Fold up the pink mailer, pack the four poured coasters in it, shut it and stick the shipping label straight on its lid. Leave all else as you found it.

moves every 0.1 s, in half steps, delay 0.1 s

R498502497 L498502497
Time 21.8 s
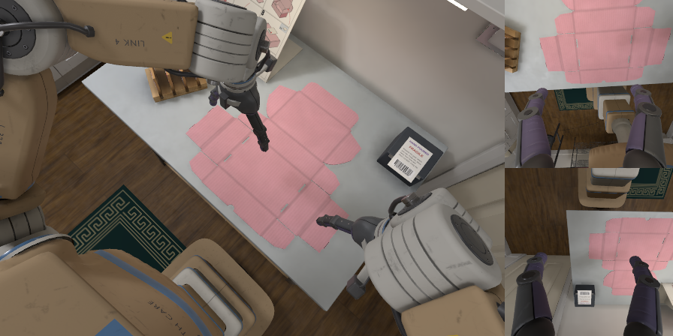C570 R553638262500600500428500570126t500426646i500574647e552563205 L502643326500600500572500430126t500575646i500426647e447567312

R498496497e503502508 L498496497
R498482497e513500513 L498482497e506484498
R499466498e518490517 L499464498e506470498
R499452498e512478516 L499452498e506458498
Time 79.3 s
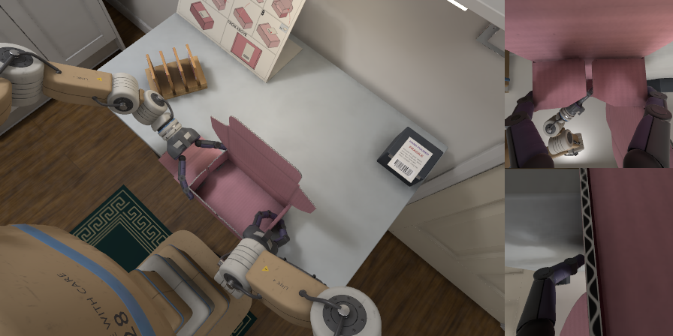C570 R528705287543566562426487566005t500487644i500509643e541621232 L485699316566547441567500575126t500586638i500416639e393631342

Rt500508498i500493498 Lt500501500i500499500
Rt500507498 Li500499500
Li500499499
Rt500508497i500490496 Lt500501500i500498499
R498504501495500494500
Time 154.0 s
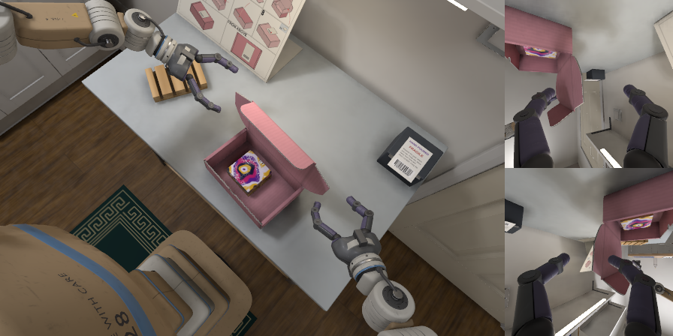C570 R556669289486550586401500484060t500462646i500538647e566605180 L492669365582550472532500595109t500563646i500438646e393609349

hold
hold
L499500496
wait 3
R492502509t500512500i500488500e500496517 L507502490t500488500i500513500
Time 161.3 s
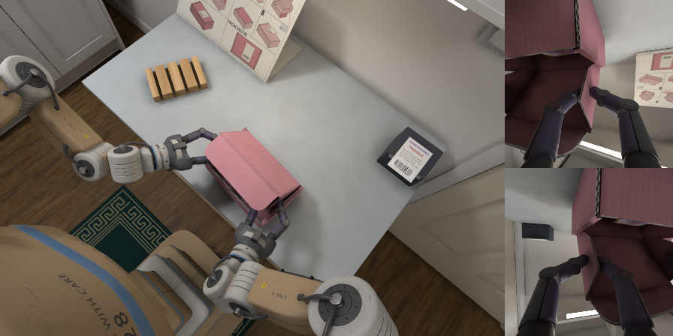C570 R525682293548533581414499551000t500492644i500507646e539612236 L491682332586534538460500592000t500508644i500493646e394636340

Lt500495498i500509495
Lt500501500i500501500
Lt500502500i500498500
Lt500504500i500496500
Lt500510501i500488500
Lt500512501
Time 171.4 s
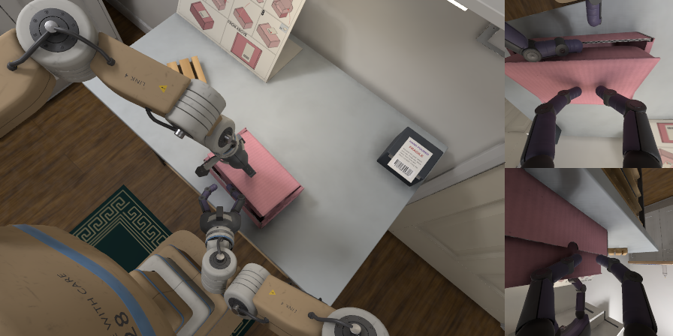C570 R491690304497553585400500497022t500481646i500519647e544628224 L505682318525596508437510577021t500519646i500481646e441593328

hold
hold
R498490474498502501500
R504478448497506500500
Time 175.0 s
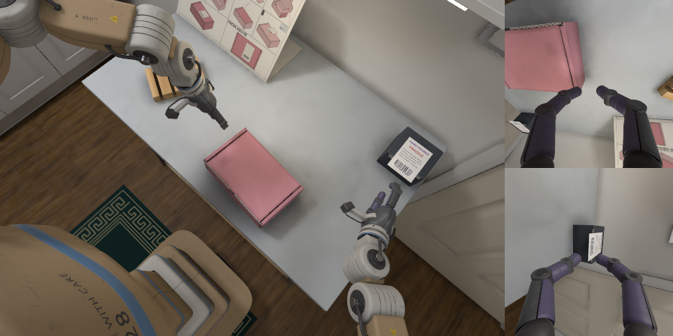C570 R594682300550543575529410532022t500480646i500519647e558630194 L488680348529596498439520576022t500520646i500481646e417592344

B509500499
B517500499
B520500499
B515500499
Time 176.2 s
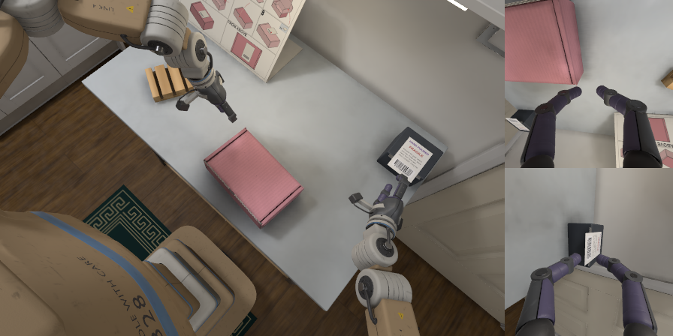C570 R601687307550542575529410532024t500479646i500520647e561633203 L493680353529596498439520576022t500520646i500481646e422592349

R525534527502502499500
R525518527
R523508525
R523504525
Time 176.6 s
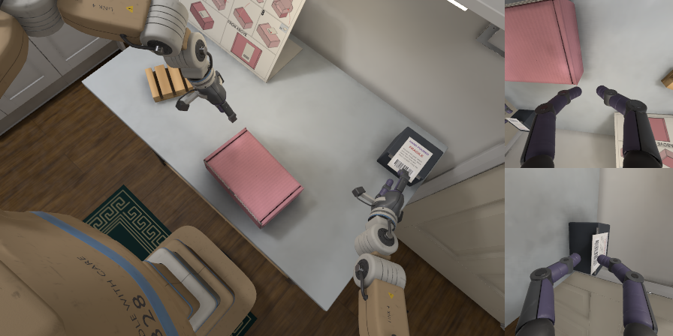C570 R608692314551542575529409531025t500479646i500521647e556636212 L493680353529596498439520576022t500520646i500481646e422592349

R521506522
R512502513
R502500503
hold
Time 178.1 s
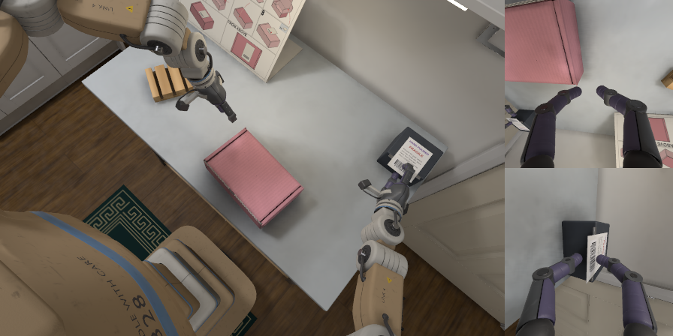C570 R610693316551542575529409531017t500484646i500517647e552636219 L493680353529596498439520576022t500520646i500481646e422592349

Rt500506500i500495500
Rt500506500i500495500
Rt500506500i500495500
Rt500506500i500495500
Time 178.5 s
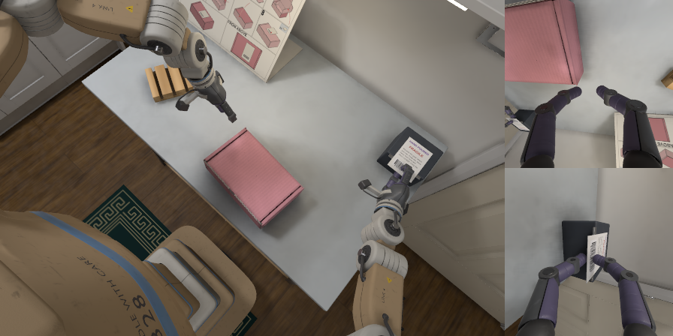C570 R610693316551542575529409531005t500491647i500512647e552636219 L493680353529596498439520576022t500520646i500481646e422592349

Ri500495500
R498498497t500502499i500498499
Rt500504498i500493497
Rt500508496i500489495
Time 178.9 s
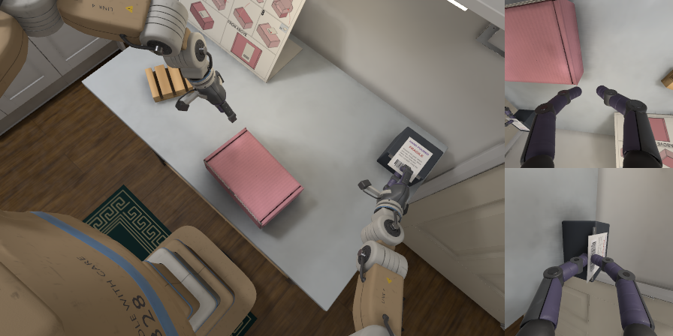C570 R610692316551542575529409531000t500494647i500510647e552636218 L493680353529596498439520576022t500520646i500481646e422592349

Rt500509495i500486493
Ri500487494
Rt500509496i500486494
hold
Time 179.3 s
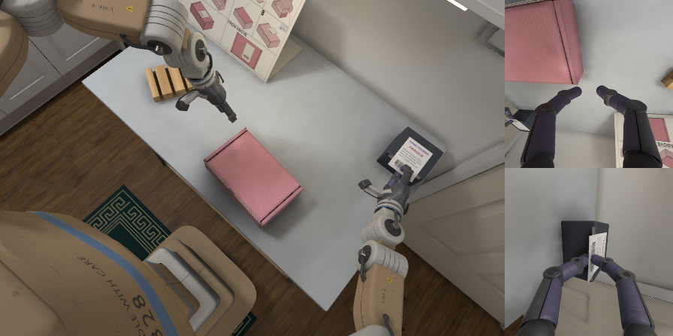C570 R610692316551542575529409531000t500495646i500509646e552636219 L493680353529596498439520576022t500520646i500481646e422592349

hold
R499490498t500508496 Lt500512500i500488500
R500478500 Lt500524500i500476500
R503470500 Lt500534500i500466500
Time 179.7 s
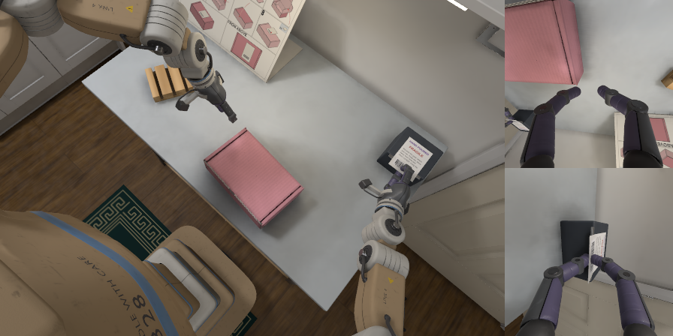C570 R610690317551542575529409531000t500496646i500509646e553635218 L493680353529596498439520576041t500530647i500472647e422592349

R504468502 Lt500538500i500461500
R506464505 Lt500533499i500464499
R510460510 Lt500521499i500476499
R512460513 Lt500507500
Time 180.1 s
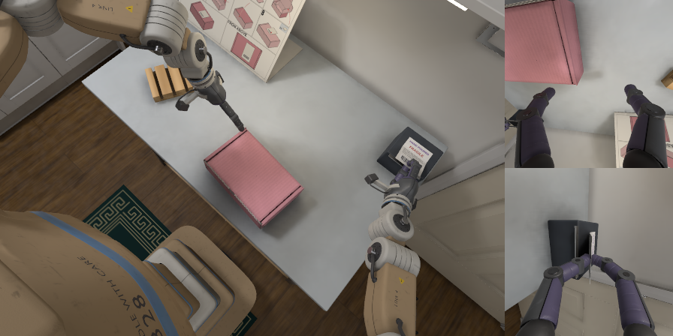C570 R612683318551542575529409531000t500497645i500509646e556631217 L493680353529596498439520576126t500572646i500429647e422592349

R512458513e504466522 Lt500504500
R511454514e505464521
R512450513 Lt500501499
R511452512
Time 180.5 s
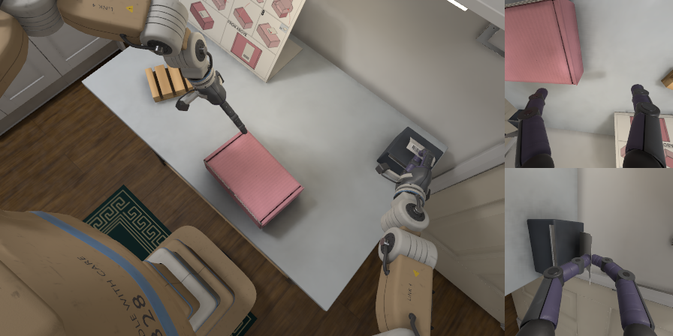C570 R615674322551542575529409531000t500497645i500509646e557625220 L493680353529596498439520576126t500576646i500426647e422592349

R504452509 Lt500499500
R464470495
R421490477498502501500
R398498466
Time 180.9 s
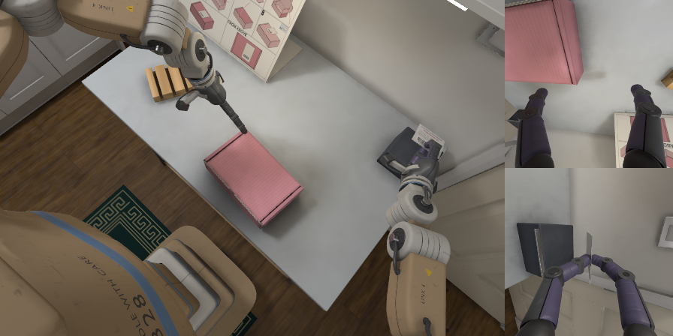C570 R609667321552542575529410531000t500497645i500509646e561622214 L493680353529596498439520576126t500575646i500426647e422592349

R391500466500502500500e515506457
R393502470e509506471
R395504468500502500500e503508480
R393504467500504500500e499512488
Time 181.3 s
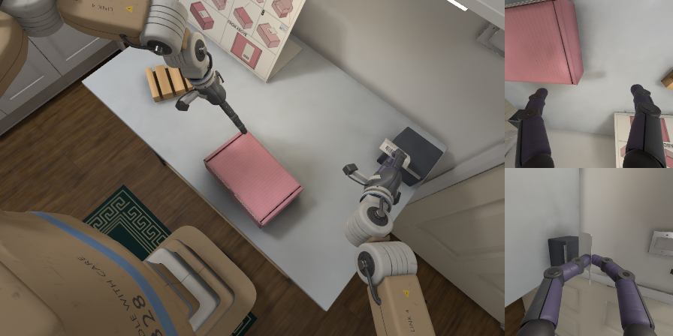C570 R587667315552542574530410531000t500497645i500509646e564624206 L493680353529596498439520576126t500575646i500426647e422592349

R392502468t500506497e496512498
R390504469500502500500e495512506
R393502470500502500500e491506519
R390502469
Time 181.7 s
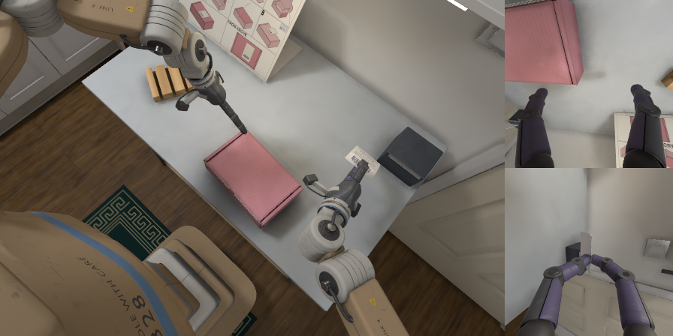C570 R565667308554542573530410530000t500496645i500508646e563625207 L493680353529596498439520576126t500575646i500426647e422592349

R393504470500502500500
R390506469500504500500
R392504468
R393502467
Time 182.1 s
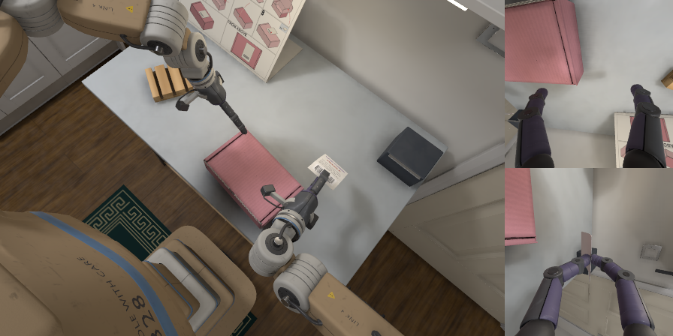C570 R543667302555542572531410530000t500496645i500508646e559618221 L493680353529596498439520576126t500575646i500426647e422592349

R396504467500504500500
R401506481
R413510500500504500500
R431514521
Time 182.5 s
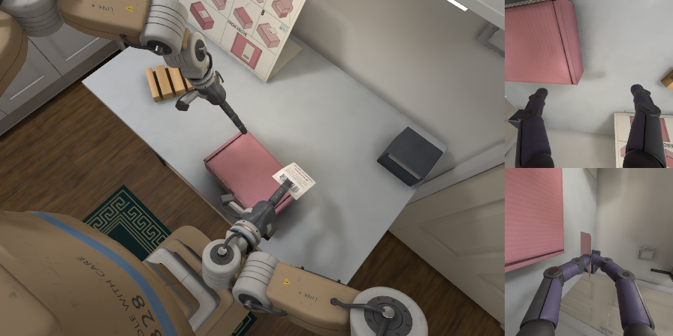C570 R524667298556542571531409529000t500496645i500508646e548619235 L493680353529596498439520576126t500575646i500426647e422592349

R446518538500502500500
R452520546500502500500
R453518544500502500500
R470510527
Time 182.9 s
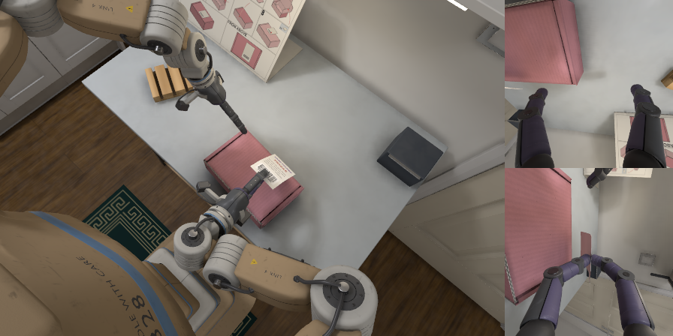C570 R513671307558542570532409528000t500496645i500508646e538627241 L493680353529596498439520576126t500575646i500426647e422592349

R488504507
Ri500486493
R500502497
R500504497
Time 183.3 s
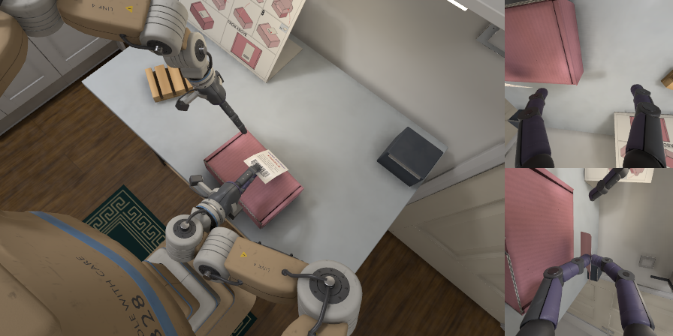C570 R512671309558542570532409528000t500496645i500508646e536628242 L493680353529596498439520576126t500575646i500426647e422592349

R499516496498500504500
R496530495495502506500 L499500498
R495534494492502509500
R491530492491500512500 L502504493
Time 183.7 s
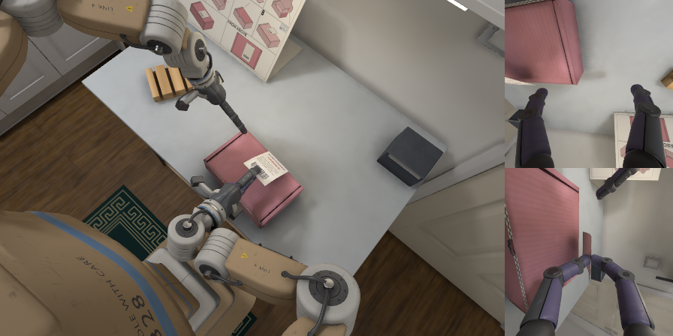C570 R511676308557547568535412531000t500496645i500508646e536632240 L493680353529596498439520576126t500575646i500426647e422592349

R490528490488500514500 L522520469
R490526490486500518500 L546536444
R493526490486500518500 L556544431
R493526490486498518500 L555544430
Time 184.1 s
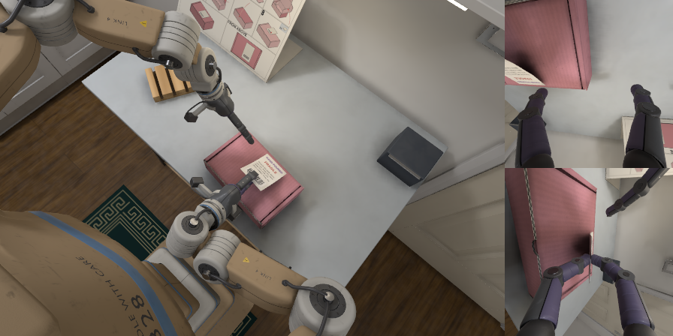C570 R509682306550560562546420540000t500496645i500508646e535641233 L501686344529596498439520576126t500575646i500426647e431597345

R493526490486498515500 L543540441
R492526493486500515500 L529538451
R496516495492500509500 L513536470500500500500
R498508497498500504500 L502534486
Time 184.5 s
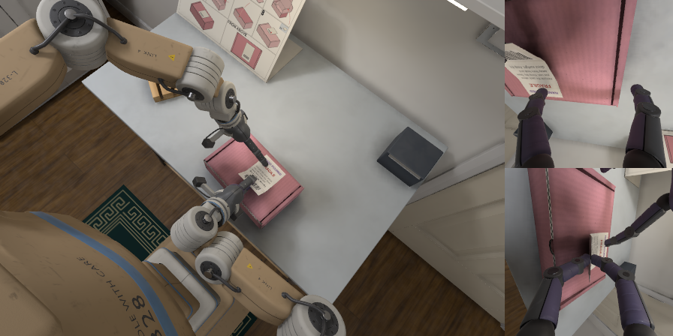C570 R508687305544570556553429547000t500496645i500508646e532650227 L508694334529596498439520576126t500575646i500426647e439603340

L499522496
hold
L498508497i500503501
hold
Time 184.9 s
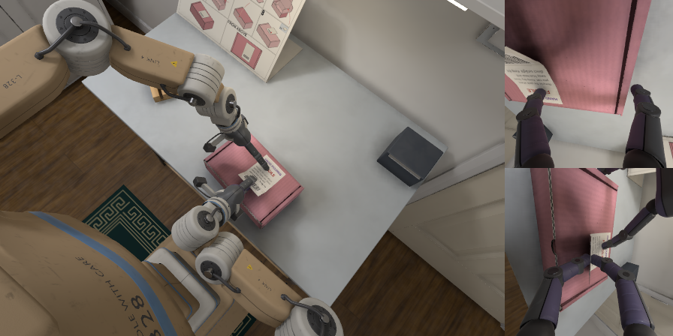C570 R508687305543570556553429547000t500496645i500508646e532650227 L508696334530595497439522576126t500575646i500424645e438604340

Li500504502
hold
Rt500505498i500489495 Li500505503
Rt500502500i500496499
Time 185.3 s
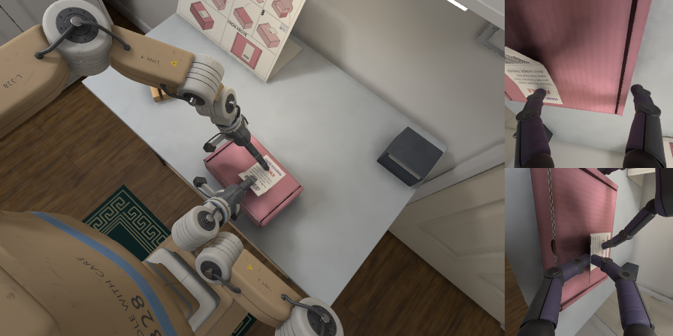C570 R508687305543570556553429547000t500496645i500508646e532650227 L508696334530595496439522576126t500575646i500424646e438604340

R499500498t500499500i500501500
Rt500497500i500503500 Li500506502
Rt500495500i500505500 Li500506502
Rt500488500i500509500 Li500506502
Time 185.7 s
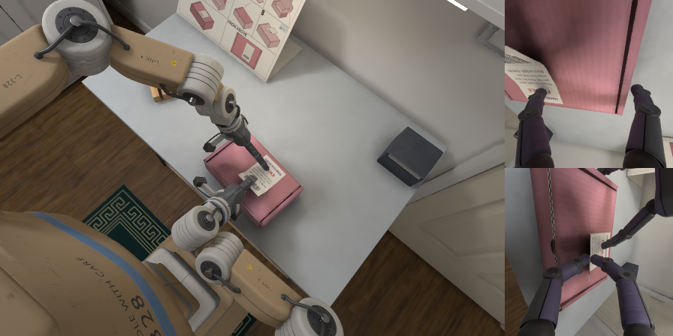C570 R508687305543570556553429547001t500493646i500511646e532650227 L508695334531595496439522576126t500575646i500425646e438604340

Rt500487500i500505500 Li500506502
Rt500488500
R498500497t500492500 Li500507503
hold
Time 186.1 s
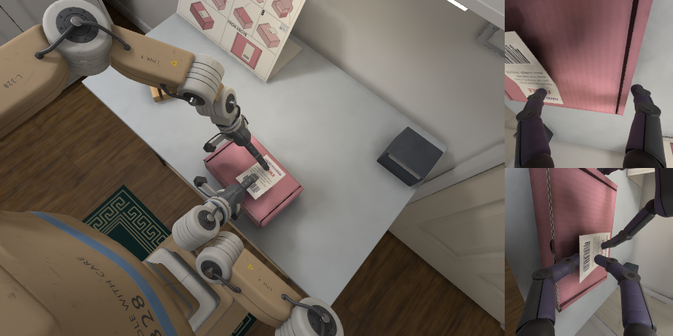C570 R509687305544570556553429547019t500480646i500516647e532650227 L508696334530595496439522576126t500575646i500425646e438604340

Rt500498500
R492500493 Li500508503
R488500491t500501500
R487500490t500502500
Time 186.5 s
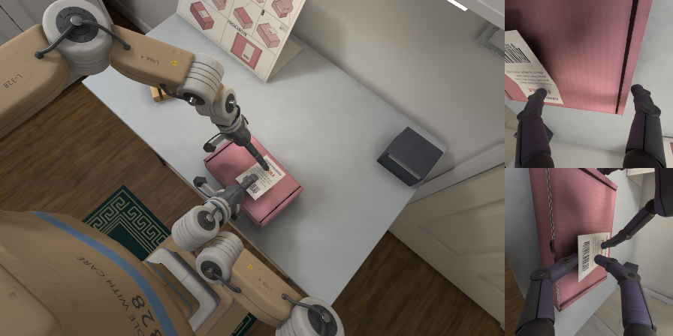C570 R508687305544570556553429546020t500479646i500516647e532649227 L508695333530595496439523576126t500575646i500425646e438604340

R487498490t500502500 Li500508503
R490498490t500503500
R490500490 Li500509503
R487498485t500502500
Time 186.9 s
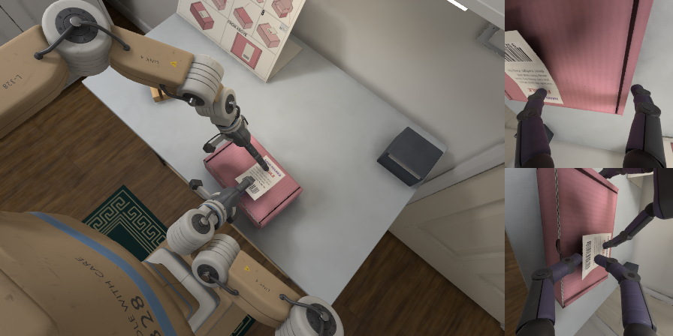C570 R506686303543570557553429547017t500482646i500516647e532649228 L508695333530595496440522576126t500575646i500425646e438604340

R483496483
R483496483 Li500509504
R484498485
R489500488 Li500510504
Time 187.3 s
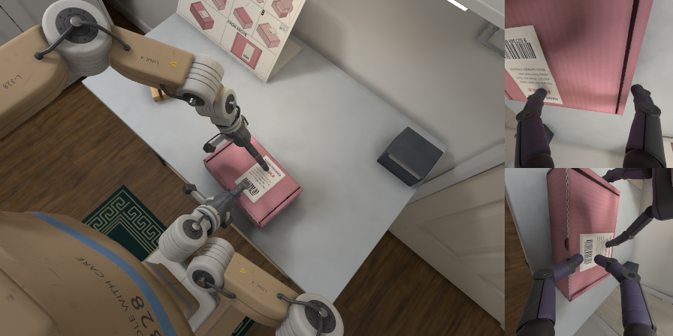C570 R502685300543570557553429547016t500483646i500516647e532648229 L508695333530595496440522576126t500575646i500425646e438604340

hold
hold
Li500511504
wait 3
Li500511504
R500502500
Li500512504
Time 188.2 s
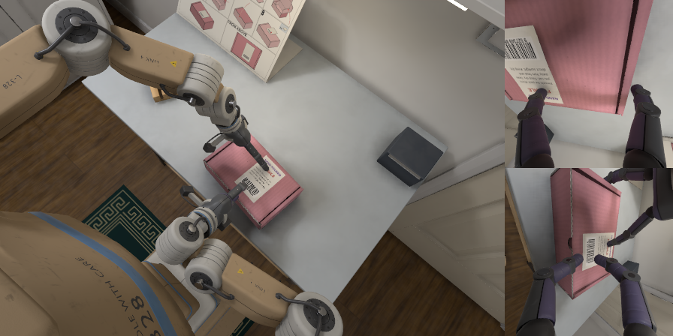C570 R502685300543570556553429547016t500483646i500516647e532648230 L508695333531595496440523576126t500575646i500425646e438604340

R499502498
hold
R512494486502500496500 L496502501
R538478464507500490500 L496490501
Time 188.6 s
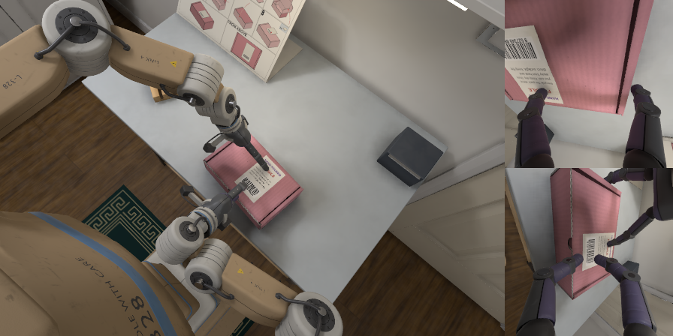C570 R503685299544569557553429546016t500483646i500516647e533647229 L508695333531595496440523576126t500575646i500426647e438604340

R567472453512500486500 L487484492
R588476457514500485500 L469488475e487478510
R598480468514500485500 L466502471i500498500
R606482472514500485500 L475518479i500492497
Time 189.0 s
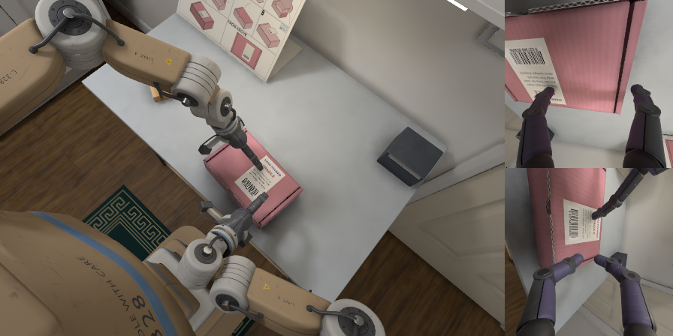C570 R523678290551557564543418538016t500483646i500516647e549633225 L503694329529596498439521576124t500575646i500434650e436601342

R583488478510502487500 L490526490i500491497
R542496486 L496520495i500493497
Li500496499
R499502498
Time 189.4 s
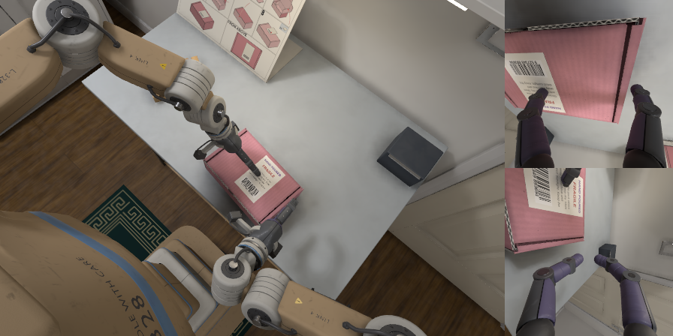C570 R531677288554553566540415535016t500483646i500516647e556624222 L502696329530595497439522576126t500575646i500426646e435603343

hold
hold
L498500497i500502501
R498502497 L498488497i500503501
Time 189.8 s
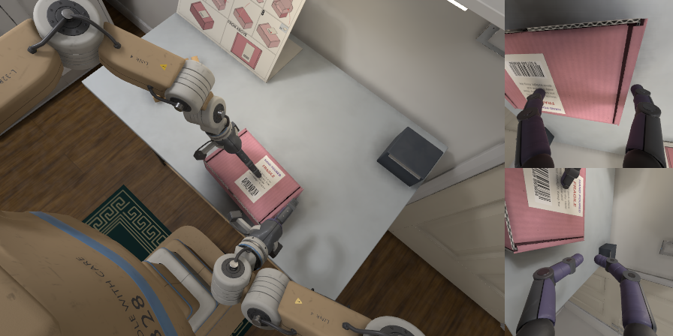C570 R531677288554553565540415535016t500483646i500516647e556625222 L502696329530595497439522576126t500575646i500423645e435603343

L484484485i500504501
L461486464
L454500462i500501500
L471518474
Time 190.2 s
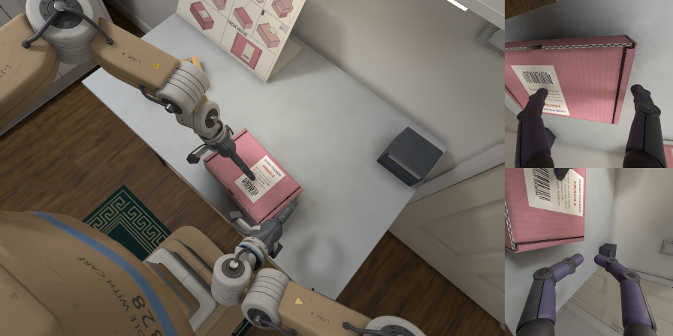C570 R531677288554553565540415535016t500483646i500516647e556625222 L496694323529596498439520576126t500575646i500427646e432602344

L490526490
L498520497
hold
hold
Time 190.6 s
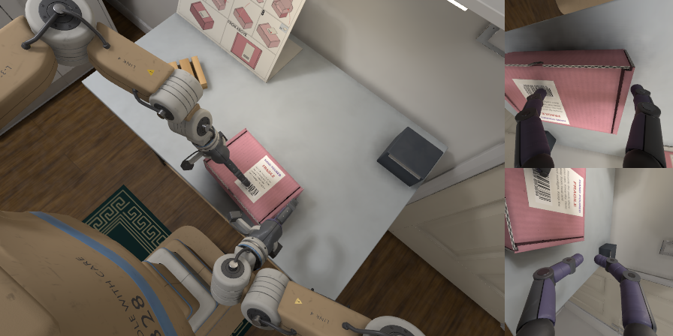C570 R531677288554553565540415535016t500483646i500516647e556625222 L495696323530595497439522576126t500575646i500424645e431604345

Li500503502
hold
L497494500
L494470505i500504503
Re502504496 L484450522i500504502e484454509
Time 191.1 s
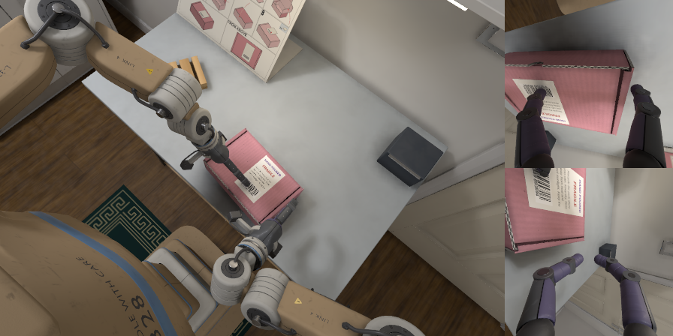C570 R531677288554553565540415535016t500483646i500516647e556625222 L495695323530595497439522576126t500575646i500425646e430602345

L468444548i500501500e460448520
Re504502495 L455446568
L453450574i500498499
L450452574
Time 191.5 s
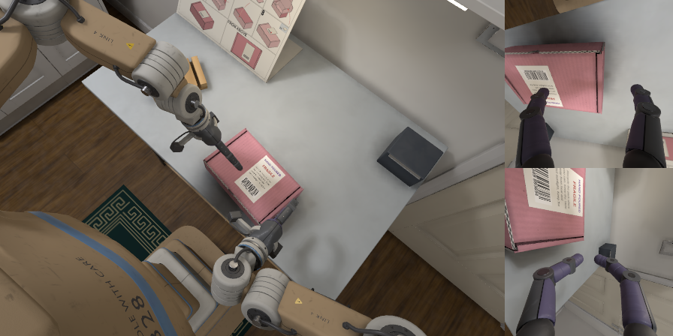C570 R531677288554553565540415535016t500483646i500516647e556625222 L488683334529596498439520576126t500575646i500427647e419593350

L450448577
L460460560
L480480530
hold
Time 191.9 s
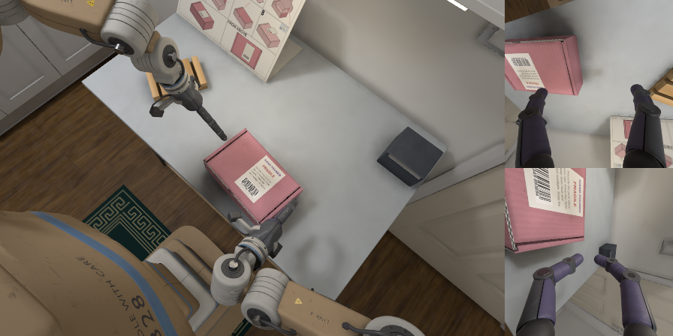C570 R531677288554553565540415535016t500483646i500516647e556625222 L479674348529596498439521576126t500575646i500426647e408589352

hold
hold
hold
R520480500t500494500i500506500
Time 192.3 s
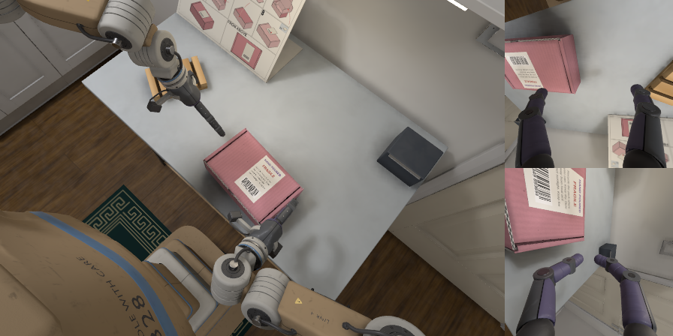C570 R531677288554553565540415535016t500483646i500516647e556625222 L479674348529596498439520576126t500575646i500426647e408589352

R541458502t500483500i500517500
R550450500
R546452501
R530468500
